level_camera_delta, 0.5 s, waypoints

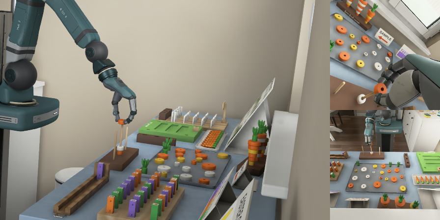R -104 370 1781, 0 100 0, 87 0 -49, 20, tips 14 29 124, 24 64 125, 6 65 125. Base. Camera 515, 2 18 98, 100 -10 0

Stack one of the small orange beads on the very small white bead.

R500564500500500500485t501512497i499494498m500495498 B500500500
